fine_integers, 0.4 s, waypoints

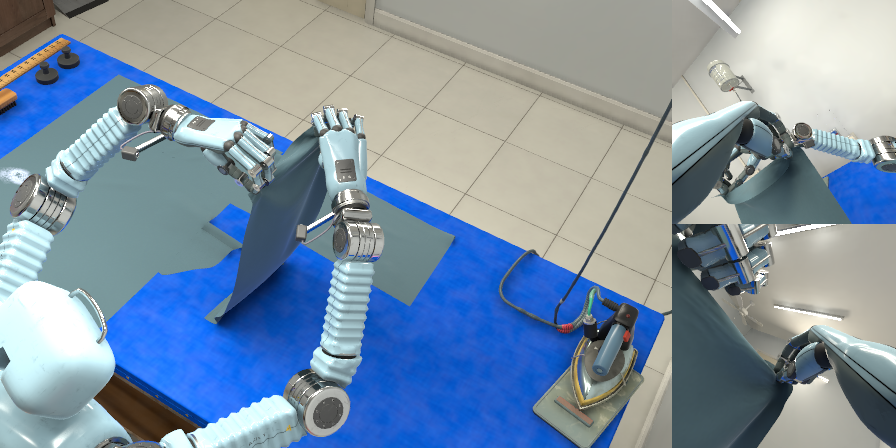R 716 -113 488, 60 56 -57, 42 39 82, 0, tips 17 83 124, 24 95 126, 6 98 127, -11 94 123, -28 97 106. L 534 -84 493, 4 -55 -83, -6 83 -55, 0, tips 16 -83 125, 24 -97 126, 6 -98 126, -11 -96 122, -28 -99 106. Camera -271 -700 1478, 60 33 -73, 53 -84 5
71620,-11258,48820,9905,22945,11939,0,1651,8329,12436,2432,9534,12642,644,9752,12680,-1111,9411,12250,-2782,9693,10626,53364,-8433,49292,-1132,29856,-9028,0,1637,-8304,12460,2407,-9700,12615,630,-9793,12610,-1104,-9559,12241,-2807,-9855,10644

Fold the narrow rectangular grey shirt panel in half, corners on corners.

70621,-18386,43200,10025,24054,10894,21,1723,8744,12261,2349,9220,12538,627,9655,12612,-1112,9405,12256,-2773,9679,10622,52259,-15634,43654,-1128,30117,-8140,55,1743,-8773,12270,2357,-9360,12543,628,-9700,12582,-1105,-9552,12245,-2785,-9924,10636
